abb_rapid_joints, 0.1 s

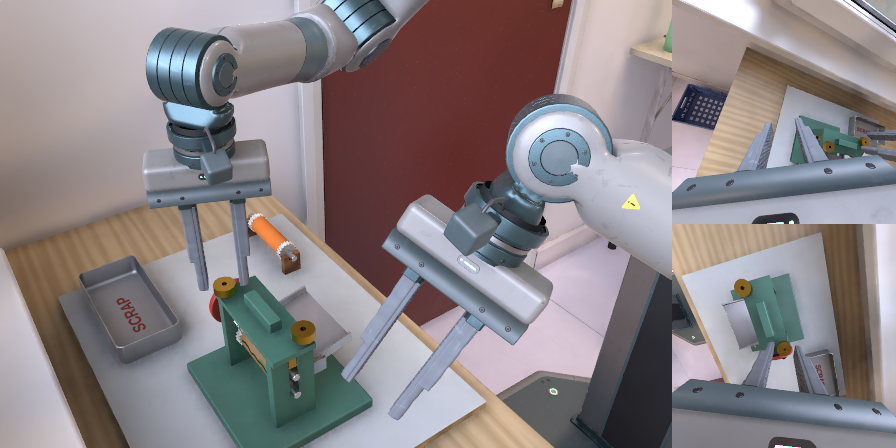R joints 41 21 -38 81 39 -104 144, 655 -211 937, 0 0 -100, 93 -37 0, 36. L joints 30 18 -47 110 19 -90 81, 616 55 977, 48 -16 -86, 38 -85 37, 42. Torso joints 917. Base. Camera 853 365 1428, -43 -69 -58, -84 53 -1
T_ROB_R: MoveAbsJ [41.3,20.6,-38.5,81.1,39.4,-103.7,144.0], vmax, fine, tool0;
T_ROB_R: g_MoveTo 36.4;
T_ROB_L: MoveAbsJ [30.0,18.0,-46.5,110.0,19.0,-90.0,80.9], vmax, fine, tool0;
T_ROB_L: g_MoveTo 41.6;
Set_torso [917.1];
Set_base [0.0,0.0,0.0];

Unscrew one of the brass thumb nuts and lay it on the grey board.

T_ROB_R: MoveAbsJ [41.0,20.8,-39.6,79.9,39.5,-101.6,143.9], vmax, fine, tool0;
Set_base [-0.1,-0.1,0.0];
